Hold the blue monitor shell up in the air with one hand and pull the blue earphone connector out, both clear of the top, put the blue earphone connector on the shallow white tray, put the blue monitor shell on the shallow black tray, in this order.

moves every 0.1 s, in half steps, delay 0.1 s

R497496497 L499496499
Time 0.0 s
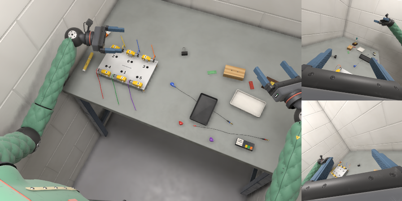C564 R587721385463507593590529534110e560770230 L449763452599511495495495400110e344785342

R493504499499498499500 L504502498501502501500
R485516502497494495500 L517508496503504505500
R472530507494490489500 L535518496505508512500
R460544510492486485500 L549528496508514518500
R453558511489482482500 L562538496510518522500
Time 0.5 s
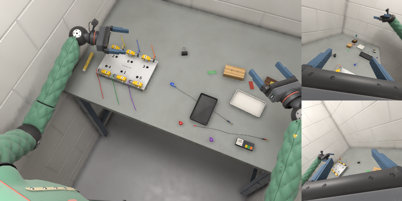C564 R581728387457514589589524539110e560769230 L457767452597520489489498401110e346782348

R446568513486480480500 L571542496510520525500
R440572514486478477500e507492525 L573544493512520526500
R443572511486476477500e505492528 L569544489512520526494
R441572507486476477500e507490528 L568544480512520526500
R442572502484478475493e510490525 L565542475513520528476
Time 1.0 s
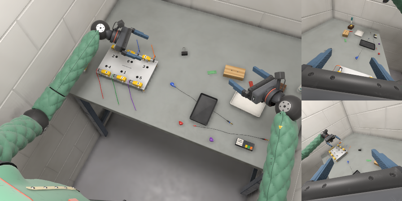C564 R566748391445535576583512555110e562767233 L476780450586544474470503405104e355775362

R442572497484478475500 L562544466513520528500
R443572492486476477476 L557542462512522526482
R442574487486476477500 L557546454512522526500
R445572484486478477481 L553544449513520528479
R445572478486478477500 L550548446512520526500
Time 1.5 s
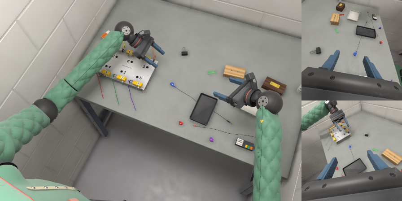C564 R550769389441557557571503571068e565765235 L493794439566567465450504413048e366771370

R446570474486478477483e498496517 L546552448511520523492
R447570469486478477500e497498516 L541558454510516519500
R447572466486476477481e498498517 L530560463508512515500
R447578466486478477500e498502517 L521560473506508511500
R451578470486480480496e493504517 L516556482502504507500
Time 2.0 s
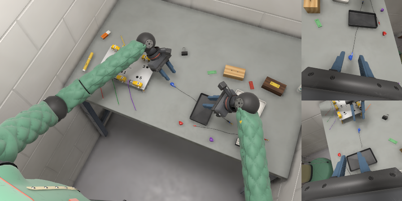C564 R536791381445576536554499584032e565765235 L503811428548580463438501421040e376770370

R459576477489484485500e487508521 L512550487500502503500
R468570485492488488500e484510518 L507536493
R475564492495494490500e481514518 L501520496
R480560496497496495500 L500506497
R486550498
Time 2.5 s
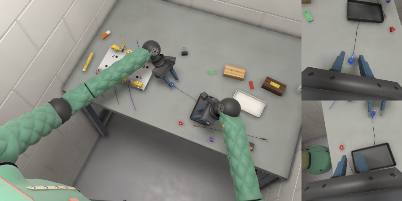C564 R528810377451583525546500589028e561768236 L506820426547580463438500422040e379771369

R490538499
R494520500
R497506500
hold
hold
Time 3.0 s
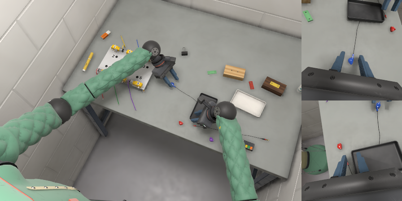C564 R527816377451583525546500589028e560769237 L506820426547580463438500422040e379771369

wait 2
L497496497
R497494497 L497494497
L497494497
hold
R497496500
hold
L497498500500500500497
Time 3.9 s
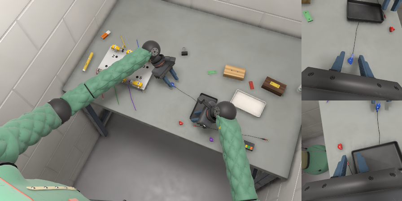C564 R527816377451583525546500589028e560769237 L505819426547580463438500422040e379771369

L497500500
L494504500501500501500
L494506500501500501497
L494506500500500500495
L494506500
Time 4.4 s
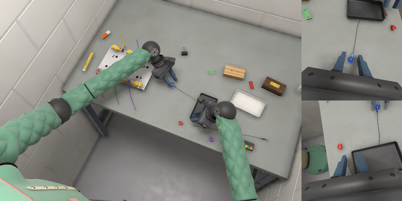C564 R527816377451583525546500589028e560769237 L505821426546581463438500422032e379771368

L494506500
L497508500
L499508499
L499508499
L499506499
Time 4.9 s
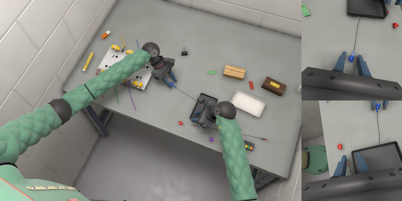C564 R527816377451583525546500589028e560769237 L504824427546581463438500422032e379772368

L499506499
L499506499
L499496499
hold
hold
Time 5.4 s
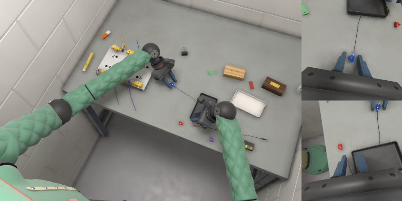C564 R527816377451583525546500589028e560769237 L504825426546581463438500422032e379772368

hold
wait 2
R497498497
R497506497
R497516500
R497522500
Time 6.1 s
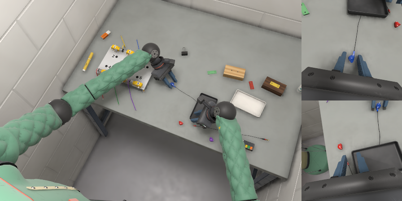C564 R527817377451583525546500589028e559769237 L504825427546581463438500422032e379772368

R496522499
R497518497
R499516499
R499508499
hold
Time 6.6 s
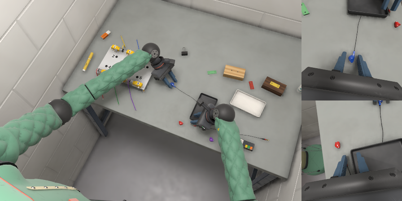C564 R527823377450583525546500589028e558770237 L504825427546581463438500422032e379772368

R499498499500498497472 L497498497500502500479
hold
R499496499500500500500 L497496500
hold
hold
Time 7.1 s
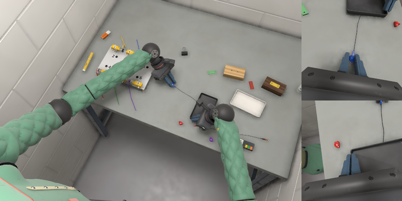C564 R527823377451583525545500589002e558770237 L504825427546581463437500422016e379772368

R499486499 L499496499500498500494
R496474496
R491468486
R483472474
R478484459
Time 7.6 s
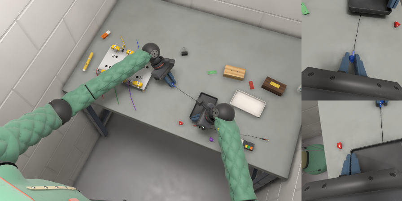C564 R525818376451584525545500589001e560769234 L504825427546581463438500422016e379772368

R471492448e496508465
R470496447e492510464
R470498449 L499494499
R476496460 L501482499
R483498474 L504466498501500499500
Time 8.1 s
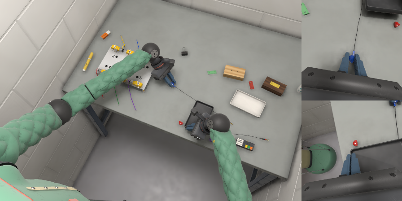C564 R518817362451584525545500589001e560770222 L504824426546581463438500422016e379772368

R492498485 L517446496504500498500
L531432492505498497500
L550426488507498495500
L561428485508496494500
L570426484509496492500
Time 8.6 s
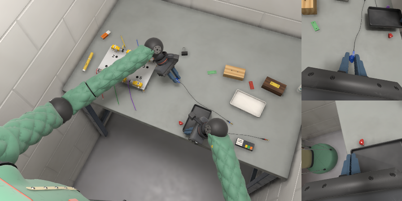C564 R517817360451583525545500589001e560770221 L514808425549581468439505421016e384770370

L567428485509496492500
L567428485509494492500
L569428486509494492500e553480509
L567428485509496492500
L567426487511496491500
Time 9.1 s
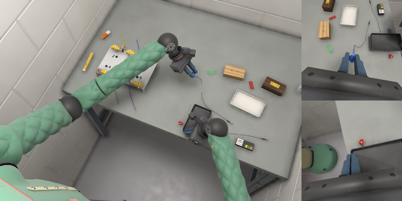C564 R517817360451583525545500589001e560770221 L533789421555580477443516419016e395767371

L563434486509496492500
L554438487508496494500
L539454489507496495500
L525466493
R496496499 L510480498
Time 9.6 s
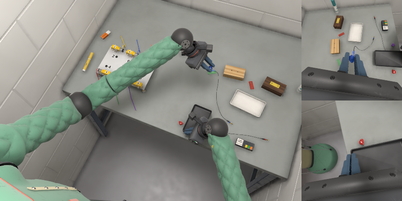C564 R517817360451583525545500589001e560770221 L548775418560578485447525419016e405763372

L500492500500500497500
hold
hold
R502498513
R509498526
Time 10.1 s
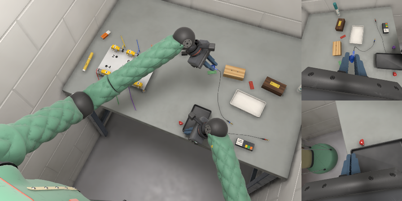C564 R517817360451583525545500589001e560770222 L549773418561578485448526419016e405763372

R513498543 L499498499
R516498554
R518496558
R518496558
R513500546e486504555
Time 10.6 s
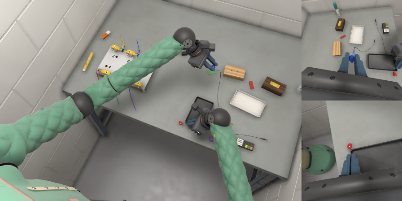C564 R522818374450583524545501589001e559770235 L549773418561578485448526419016e405763371

R509506532
R504514517
R502518507
R499518501
R497516500501500499526
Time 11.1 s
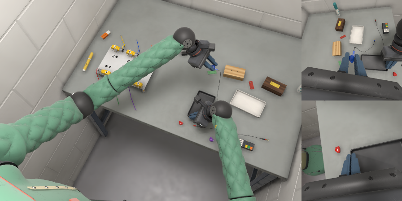C564 R524822380451583525545500589001e557771240 L549773418561578485448526419016e405764371

hold
R497502497500500500500
R496500499
R497494500
R497480500
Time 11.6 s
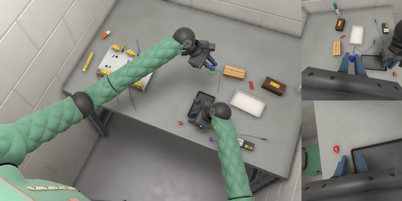C564 R524824380451583525545500589027e556771240 L549773418561578485448526419016e405763371

R500462500
R503440503501500499500
R507420507504502498500
R515406510506502500500e516482515
R519396514507502501500e518482519
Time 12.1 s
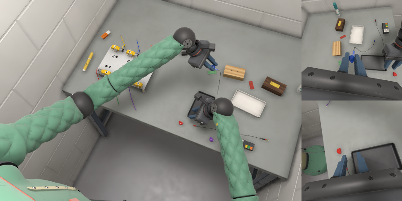C564 R525809381452583527546498589027e561767240 L549773418561578485448526419016e405763371

R519392517508502499500e521478521
R519396514508502499500e521476524
R521396516508502499500e521474524
R525396520510502498500e522472530
R537406527510504498500e519472533
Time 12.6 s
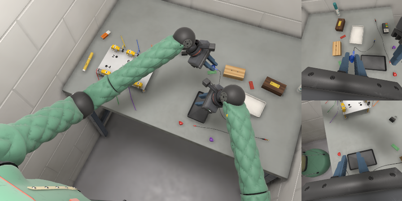C564 R532781386453581535548490587027e568760243 L549773418561578485448526419016e405763371

R552416538511504499500e517472539
R567444548514504499500e511478539
R579464556515504498497e505482542
R580486557514504499500
R572498558513506498500
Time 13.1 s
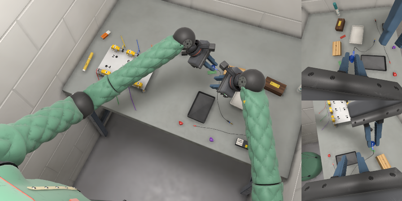C564 R550765398455577546550480584027e572754251 L549773418561578485448526419016e405763371

R539514559510504498500
R502524552507504498500
R480526538503502497497
R477518523
R485506511
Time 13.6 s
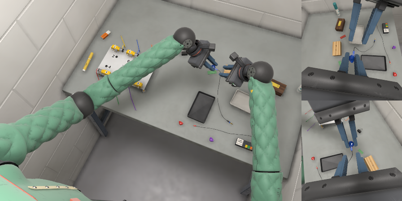C564 R555770412457574551552474581024e568755260 L549773418561578485448526419016e405764371

hold
hold
R495506503501498501500
R489514509501496501497
R488514511
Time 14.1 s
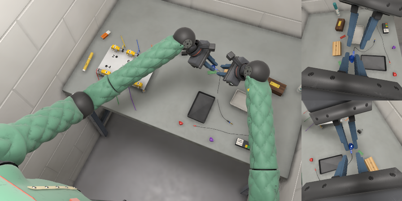C564 R554773413456574551551474582024e567755261 L549773418561578485448526419016e405764371

R488510511501498499500
R489510509501498499494
R490508505
R493502502e486504522
hold
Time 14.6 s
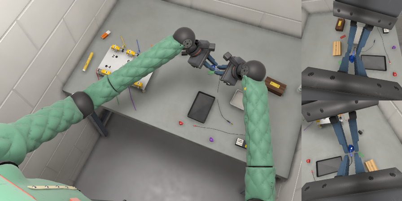C564 R552776416455573551550473582015e565756263 L549773418561578485448526419016e405763371

hold
R497498500500500500484
hold
hold
hold
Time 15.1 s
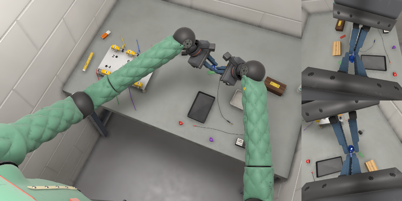C564 R552776416455573551550473582003e565757263 L549773418561578485448526419016e405763371

R497496497
R501496496
R505496494
R511496491
R514496491
R512496489
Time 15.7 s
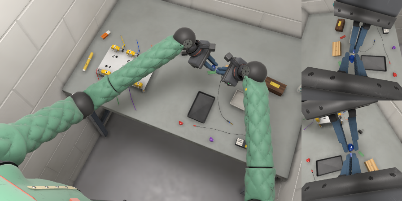C564 R554776414455573551550473582003e566756262 L549773418561578485448526419016e405763371

R511496491
R507496493
hold
hold
hold
R501502499497506500500 L495504493499494501500
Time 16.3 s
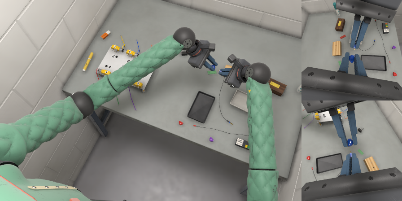C564 R556776413455573551550473582003e567756260 L549773418561578485448526419016e405763371

R507506495497512500500 L492514488496488502500
R515510492497516503500 L489528479493482502500
R523516489495522503500 L487538472490476502500e495526472
R528522487493530505500 L485550466487470502500e493532462
R529522485493532505500 L482552466486468504500
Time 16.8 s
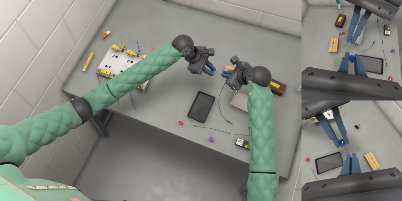C564 R561780411461575554563478575003e566758256 L547781413562578490461519410016e402771364

R530524487493534505500 L482554463486466504500
R530526487493534505500 L482556463486464504500
R532526485492534503500e486516498 L482562463486466504500
R533526484490532505500 L482566463489468504500
R532526485492534506500 L482572463490474502500e495530448
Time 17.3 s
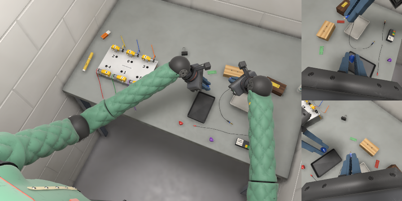C564 R570788408476577559584486552003e564762250 L543798403561580499492505400016e398783347

R532522485493534505500 L484566467493482502500e495520461
R530526484492532503500 L484564470496488502500e495516466
R530524484492532503500 L487560472499494501500
R530524484492534503500 L489548479
R532526482493534505500 L493532486500498500500
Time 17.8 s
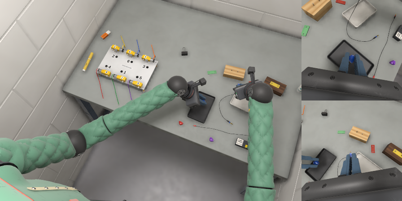C564 R580795403490581558597494524003e562765247 L540816394559581503505501400016e394788337

R534534482493534505500 L495516493
R536542481493532505500
R534550482492526503500
R532556482495520503500
R526556483497512500500e484512510
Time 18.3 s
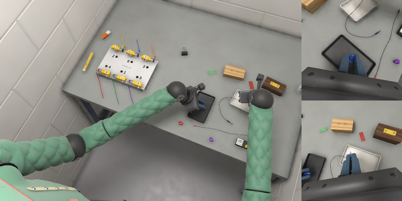C564 R589807399502584554600500497003e559768246 L539820393559581504505501400016e394789335

R522552484499506499500e485510511
R516540490500504500500
R509528492
R501512496
hold
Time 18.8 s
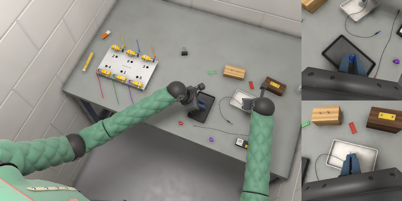C564 R595820396504585553600500492003e557770245 L539820393559581504505501400016e393789335

R499496499
hold
R497496500499500499500
R497500500494500500500
R497506497489500501500
R499510499483500501500
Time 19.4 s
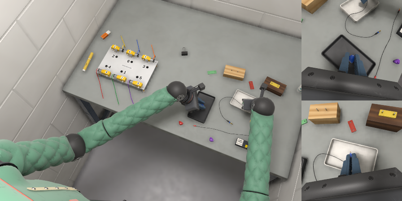C564 R595821396504587549600500492003e557769247 L539820393559581504505501400016e394789335

R499512499480500501500
R496510499483500501500
R497504497487500499516
hold
R499498499497500500500
